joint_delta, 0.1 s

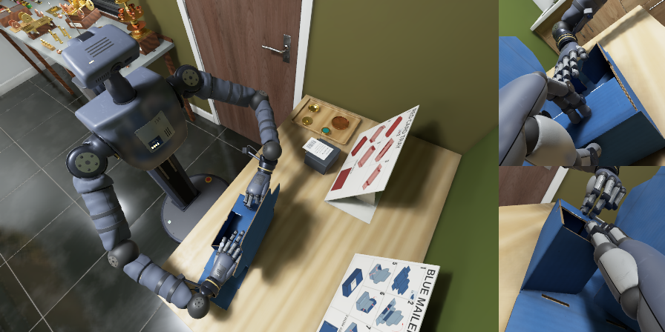R joints 38 28 -36 57 115 -86 -90, 519 -137 8, -16 57 -81, -2 82 58, 28, tips 50 106 74, 27 143 97, 4 154 102, -18 145 97, -40 123 85. L joints 43 43 -54 103 94 -52 -44, 484 62 83, 6 -32 -94, -16 93 -33, 33, tips 16 -24 124, 23 -72 125, 6 -71 124, -10 -40 65, -21 -39 59. Torso joints 661. Base. Camera 778 -205 969, -39 37 -84, 79 60 -9

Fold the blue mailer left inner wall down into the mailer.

R504492494475497493501502t502498501i500501500m500500499r500499500l499497503 L556476454497423446588513t499508500i500496500m500494502r500500501l500500501 B500500500
